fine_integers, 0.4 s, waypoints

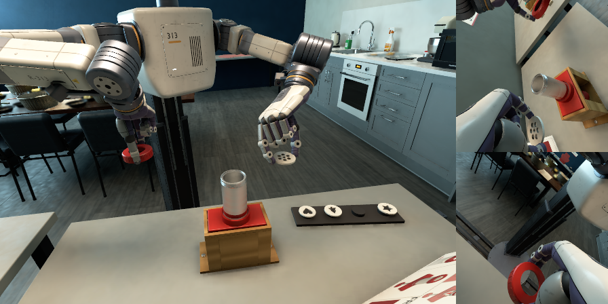R 342 -301 266, 0 0 -100, -90 43 0, 61, tips 15 8 124, 24 84 126, 7 84 125, -10 43 56, -22 41 51. L 608 -90 269, 37 -11 -92, 28 96 0, 27, tips 15 -19 125, 15 -76 125, 6 -45 62, -10 -43 56, -22 -42 51. Base. Camera 874 -459 509, -69 56 -46, 66 75 -6
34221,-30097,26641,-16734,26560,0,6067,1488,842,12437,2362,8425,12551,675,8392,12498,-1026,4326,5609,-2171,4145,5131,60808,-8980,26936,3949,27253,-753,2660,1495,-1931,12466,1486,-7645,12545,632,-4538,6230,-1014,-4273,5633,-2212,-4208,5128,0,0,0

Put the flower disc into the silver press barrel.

34192,-30121,26670,-16728,26555,3,4551,1595,3338,12136,2180,7330,12463,733,7195,12239,-1049,4318,5609,-2115,4102,5163,55431,-15962,27467,7732,26012,-1768,1097,1583,-3047,12196,1621,-6566,12366,632,-4434,6482,-1014,-4173,5833,-2100,-4085,5343,-4,-2,-1
